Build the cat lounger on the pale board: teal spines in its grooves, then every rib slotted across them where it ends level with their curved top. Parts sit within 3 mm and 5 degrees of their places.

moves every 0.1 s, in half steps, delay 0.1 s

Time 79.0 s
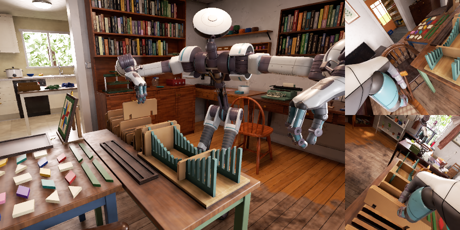C515 R452556547500600502560501420007t520546654i531574655m506574655e413525673 L588551379500600500597500523018t519460653i530422655m506422655e666511479

R567482414e493518390
R567484414e499514385
R567484414
R567484414
R567488414
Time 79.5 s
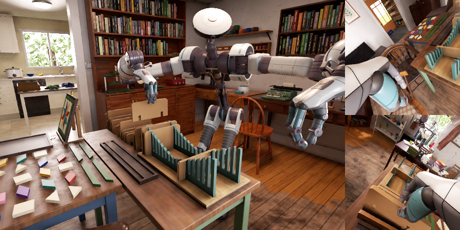C515 R470551524500600501560501420007t520546654i531574655m506574655e411529642 L588551379500600500597500523018t519460653i530422655m506422655e666511479

R567492414
R567494414e525500396
R567494414e528496399
R567494414e534496401
R567496414e537498404
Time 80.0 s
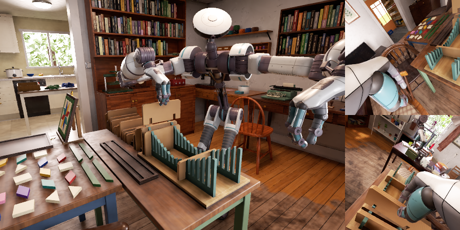C515 R487549500500600501560501420007t520546654i531574655m506574655e417530612 L588551379500600500597500523018t519460653i530422655m506422655e666511479

R567494414
R567496414
R567494414
R567496414496500502500
R566494412e556484419
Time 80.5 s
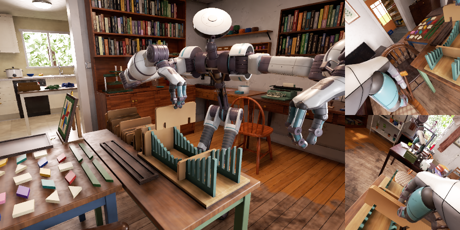C515 R505547477500600502560501420007t520546654i531574655m506574655e429529585 L588551379500600500597500523018t519460653i530422655m506422655e666511479

R566494412e560482422
R565498415497500499500e563486424
R565504415e568490429
R563516415e570496434
R559530420e569502441
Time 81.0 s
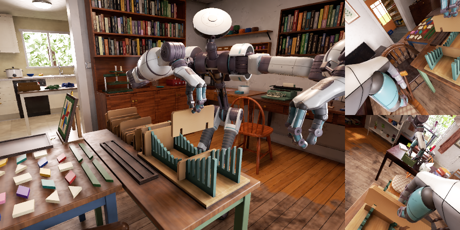C515 R523547453500600501560501420007t520546654i531574655m506574655e447525563 L588551379500600500597500523018t519460653i530422655m506422655e666511479

R547546437
R532550453
R516546474
R505536488
R499520498
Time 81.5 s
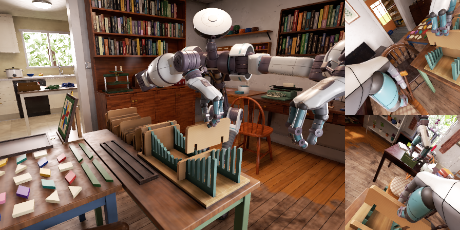C515 R535557438500600501560501420007t521546654i531574655m506574655e461528552 L588551379500600500597500523018t519460653i530422655m506422655e666511479

hold
hold
hold
R496512500497496499500
R495522503496492500500
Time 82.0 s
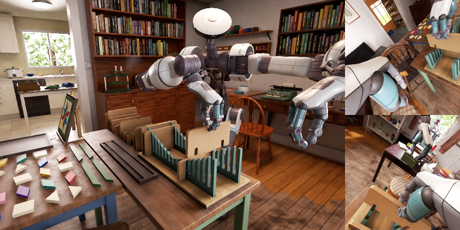C515 R535559438500600500560500420007t521546654i531574655m506574655e461529552 L588551379500600500597500523018t519460653i530422655m506422655e666511479

R496526502497494499500
R500522500
R500524500
R500526500
R500538500e500514504
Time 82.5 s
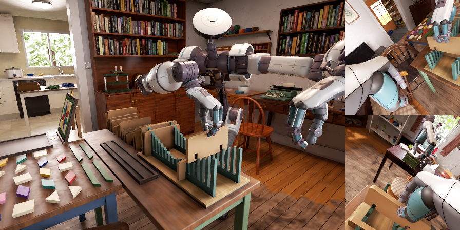C515 R534566438501600498563498422007t520546654i531574655m506574655e461534554 L588551379500600500597500523018t519460653i530422655m506422655e666511479

R501552502e501520506
R499558503
R498558501
R500546500
R500534500
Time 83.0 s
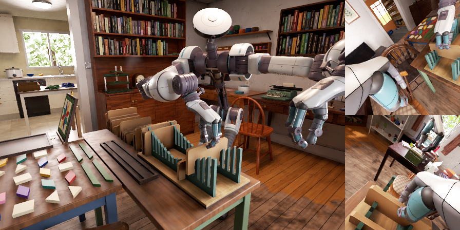C515 R534579438501600498563498422007t520546654i531574655m506574655e461540556 L588551379500600500597500523018t519460653i530422655m506422655e666511479

R500530500
R501532502
R500530500
R500528500
R500518500
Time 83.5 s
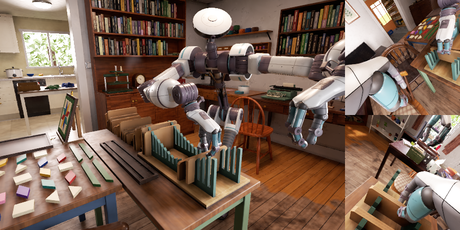C515 R534588438501600498563498422007t520546654i531574655m506574655e462545557 L588551379500600500597500523018t519460653i530422655m506422655e666511479

hold
hold
hold
Rt498488499i500505500m500508500
Rt499490498i500508500m500509499
Rt500490498
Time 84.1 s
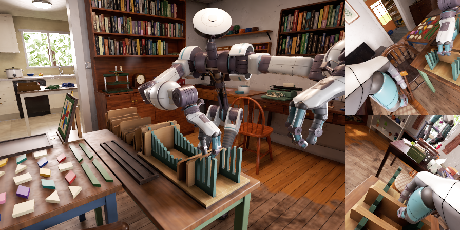C515 R535590438501600498563498422012t520543653i531576655m506576655e463546557 L588551379500600500597500523018t519460653i530422655m506422655e666511479

Rt500494500
Rt500500501i500499500m500499500
R500500500t499503502m500497501
Rt500505501i499497500m500497500
hold
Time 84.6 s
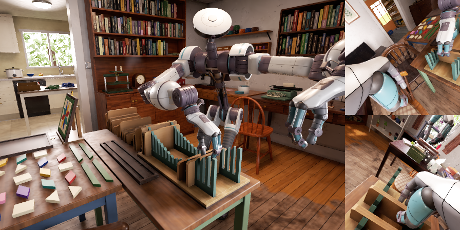C515 R534590438501600498563498422023t519537653i530580655m506580655e463546557 L588551379500600500597500523018t519460653i530422655m506422655e666511479

Rt500502500
hold
hold
R500482500
R498462501e491476495
R490446512e479468502
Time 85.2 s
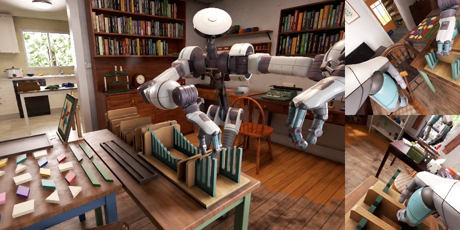C515 R534587438501600498563498422019t519540653i530579655m506579654e463546557 L588551379500600500597500523018t519460653i530422655m506422655e666511479

R478444528
R460454551
R445470569
R433484582
R432490589e424502577
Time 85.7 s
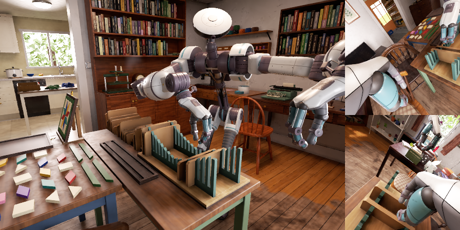C515 R525576450500600497563497422019t519540653i530579655m506579654e451541564 L588551379500600500597500523018t519460653i530422655m506422655e666511479

R431494592e426500581
R431492590e432500585
R431494590504500500500e438502586
R429492591e441498589
R429496591e446498594
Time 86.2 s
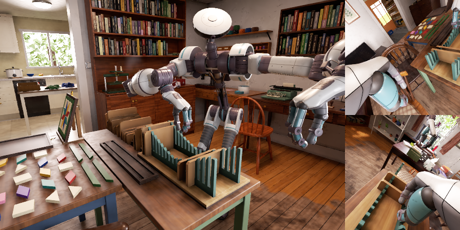C515 R507574474500600497563498422019t519540653i530579655m506579654e432542587 L588551379500600500597500523018t519460653i530422655m506422655e666511479

R431494590e449494596
R431492590502502499500e455492598
R429494591e458490601
R429496591504500500500e464488603
R431500590504500500500e469488604
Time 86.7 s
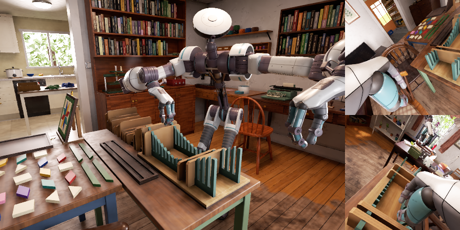C515 R488572499500600498562498422019t519540653i530579655m506579654e419540614 L588551379500600500597500523018t519460653i530422655m506422655e666511479

R431502590e473484607
R429504591
R429504591502502499500
R429504591
R431506590
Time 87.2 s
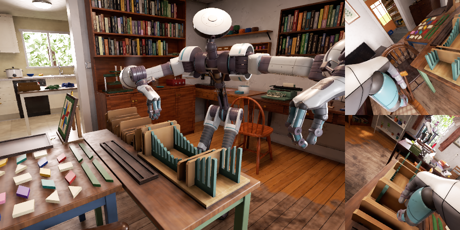C515 R470572523500600498561499421019t519540653i530579655m506579654e413537644 L588551379500600500597500523018t519460653i530422655m506422655e666511479

R431506590504500500500e498466608
R431506590e503460606
R431506590
R431506590
R432508589
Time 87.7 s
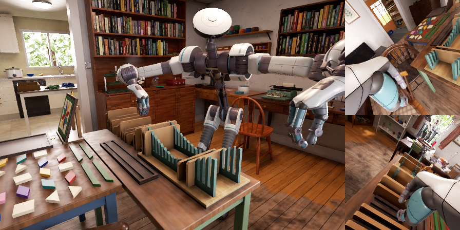C515 R452574548500600500561500421019t519540653i530579655m506579654e414528674 L588551379500600500597500523018t519460653i530422655m506422655e666511479

R441516576
R454526561
R469530537
R484528517
R494520505
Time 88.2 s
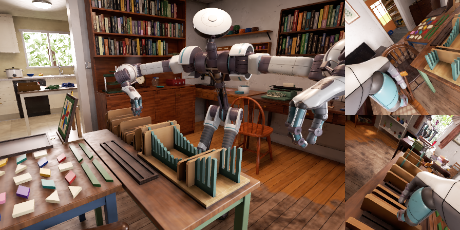C515 R439579564500600500561499421018t519540653i530579655m506579654e418520694 L588551379500600500597500523018t519460653i530422655m506422655e666511479

hold
hold
hold
R503510501501502502500
R503520501
R503526501500502500500
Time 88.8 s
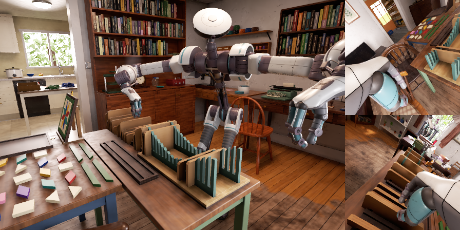C515 R439582564500600500561500420018t519540653i530579655m506579654e419521695 L588551379500600500597500523018t519460653i530422655m506422655e666511479

R500528500
R500528500
R500522500
R500512500
hold
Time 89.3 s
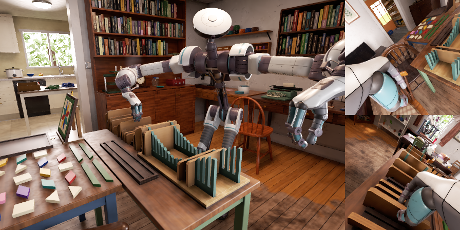C515 R439589564500600501560500420018t519540653i530579655m506579654e419522695 L588551379500600500597500523018t519460653i530422655m506422655e666511479

hold
Rt500508500i500494500m500494500
hold
hold
Rt501506499i500496499m500496500
Rt501509497i500495498m499495499
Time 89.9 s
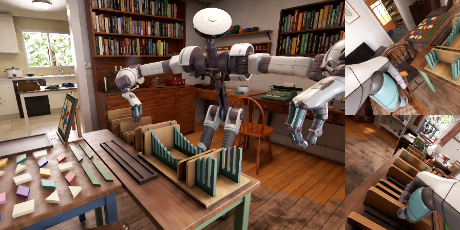C515 R439589564500600500560500420010t519544654i530575655m506575655e419522695 L588551379500600500597500523018t519460653i530422655m506422655e666511479

Rt502512497i501493498m499493499
Rt502514496i501492498m499492498
Rt503516495i500491497m501492497
Ri499491497m502492496
hold
hold
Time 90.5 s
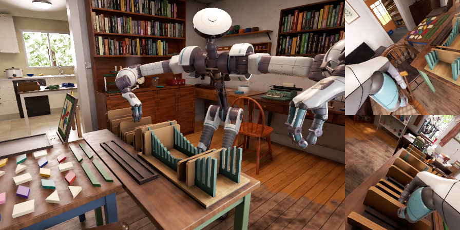C515 R439589564500600500560500420008t520545654i530573655m506573655e419522695 L588551379500600500597500523018t519460653i530422655m506422655e666511479

R500484500
R500464500
R500446500e498478505
R501434497
R509420487
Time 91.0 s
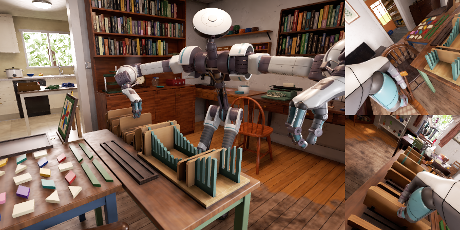C515 R439581564500600500560500420008t520545654i530573655m506573655e419520695 L588551379500600500597500523018t519460653i530422655m506422655e666511479

R522414472500500500500
R538426450
R551442431
R560454419e475522403
R562460414
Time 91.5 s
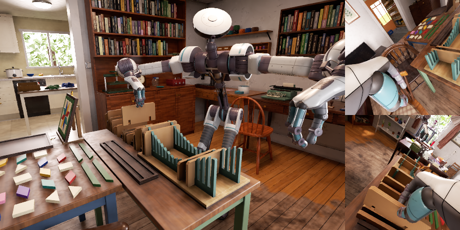C515 R448562552500600500560501420008t520545654i530573655m506573655e415522684 L588551379500600500597500523018t519460653i530422655m506422655e666511479

R565462415
R565462415
R565462415
R566464416e498504387
R567466414e502496387
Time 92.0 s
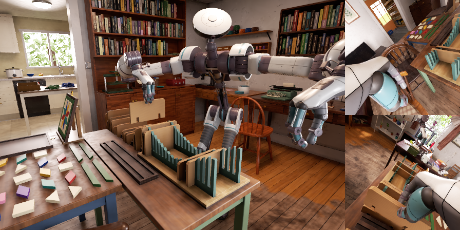C515 R466551529500600501560501420008t520545654i530573655m506573655e410527653 L588551379500600500597500523018t519460653i530422655m506422655e666511479

R567468414
R567480414
R569490413
R568496411498502501500
R568496411e530494398
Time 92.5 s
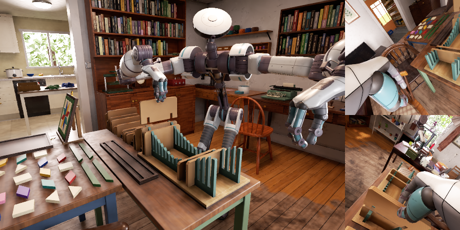C515 R483546506500600502560501420008t520545654i530573655m506573655e414527621 L588551379500600500597500523018t519460653i530422655m506422655e666511479

R569496410e536492400
R569496410497500499500e541496402
R568496411e546496404
R568498411e549494409
R568496411e554490411
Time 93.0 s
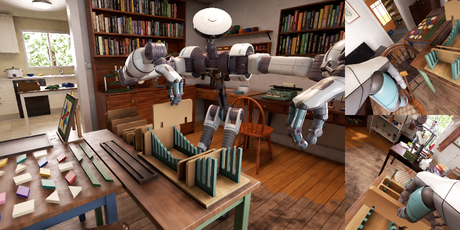C515 R502545481500600501559501420008t520545654i530573655m506573655e424525593 L588551379500600500597500523018t519460653i530422655m506422655e666511479

R568498411e558490414
R568498411e563490415
R568496411e567488418
R568496411e571486423
R568500411e575486425
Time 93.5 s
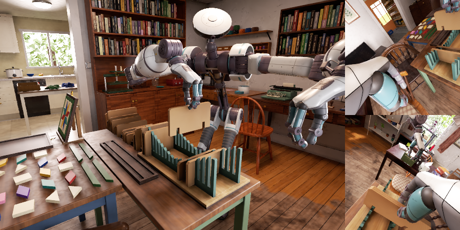C515 R520544457500600501559501420008t520545654i530573655m506573655e441522569 L588551379500600500597500523018t519460653i530422655m506422655e666511479

R568502411e579486430
R563510415e580492436
R553526427e569502450
R540542445e553512467
R522542467
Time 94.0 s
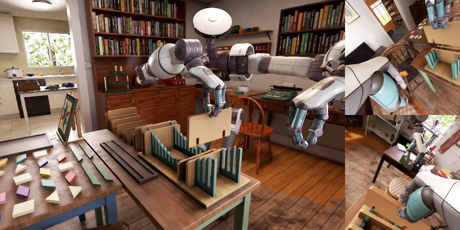C515 R537547435500600502559501420008t520545654i530573655m506573655e462519550 L588551379500600500597500523018t519460653i530422655m506422655e666511479

R505532484
R500520496
hold
hold
R498502501
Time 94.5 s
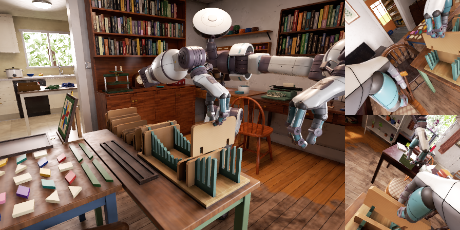C515 R539553432500600500559500420008t520545654i530573655m506573655e466522547 L588551379500600500597500523018t519460653i530422655m506422655e666511479

hold
hold
hold
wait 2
R498510501498496501500
R498520501498492501500
